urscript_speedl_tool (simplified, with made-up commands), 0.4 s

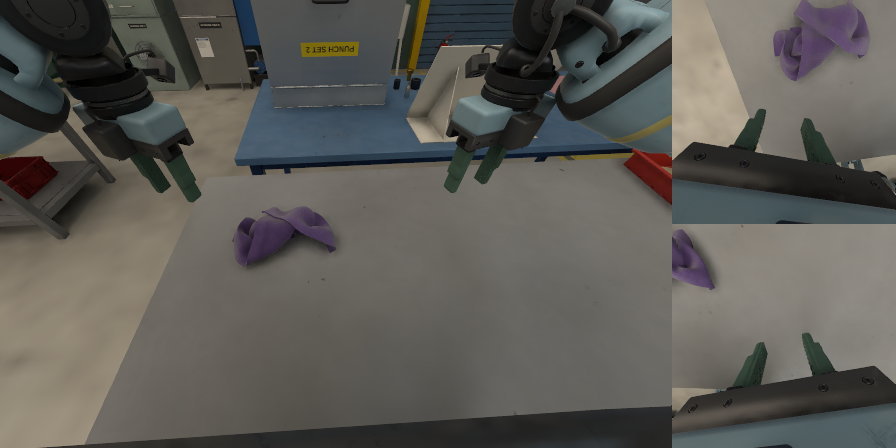R 208 235 307, 1 100 0, 94 -1 35, 50. L -243 235 285, 0 100 0, 94 0 -35, 50. Base. Head -3 48. Camera 480, 0 74 67, 100 0 0

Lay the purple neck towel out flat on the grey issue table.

right: speedl(in_tool([0.003, -0.031, 0.014, 0.05, 0.04, 0.25]), a=5)
right: rq_move(139)
left: speedl(in_tool([0.030, -0.009, 0.014, 0.00, 0.00, 0.24]), a=5)
left: rq_move(153)
set_base([0.000, 0.000, 0.000])
set_head([0.00, 0.00])
